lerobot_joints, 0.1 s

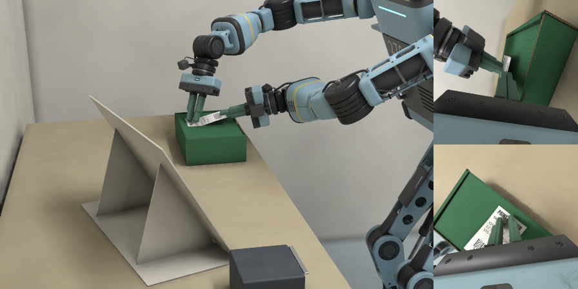R joints 102 35 -94 72 91 -53 -15, 652 -190 93, 29 33 -90, 76 -64 1, 13. L joints 78 -12 -97 68 -21 -71 9, 560 -189 97, 95 -22 -24, -24 1 -97, 0. Torso joints 444. Base. Camera 897 1685 671, -16 -93 -33, -99 17 -1
{"right_j1.pos": 102.1, "right_j2.pos": 35.1, "right_j3.pos": -94.1, "right_j4.pos": 71.9, "right_j5.pos": 91.4, "right_j6.pos": -52.6, "right_j7.pos": -15.1, "right_grip.pos": 12, "left_j1.pos": 78.3, "left_j2.pos": -12.2, "left_j3.pos": -96.9, "left_j4.pos": 68.2, "left_j5.pos": -20.6, "left_j6.pos": -70.8, "left_j7.pos": 9.2, "left_grip.pos": 0, "t1.pos": 443.9, "forward.pos": 0.0, "left.pos": 0.0, "turn_left.pos": 0.0}

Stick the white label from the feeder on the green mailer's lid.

{"right_j1.pos": 101.8, "right_j2.pos": 35.0, "right_j3.pos": -94.2, "right_j4.pos": 71.8, "right_j5.pos": 91.3, "right_j6.pos": -52.5, "right_j7.pos": -15.0, "right_grip.pos": 12, "left_j1.pos": 78.4, "left_j2.pos": -12.2, "left_j3.pos": -96.9, "left_j4.pos": 68.4, "left_j5.pos": -20.5, "left_j6.pos": -71.0, "left_j7.pos": 9.1, "left_grip.pos": 0, "t1.pos": 443.6, "forward.pos": 0.1, "left.pos": -0.2, "turn_left.pos": 0.0}
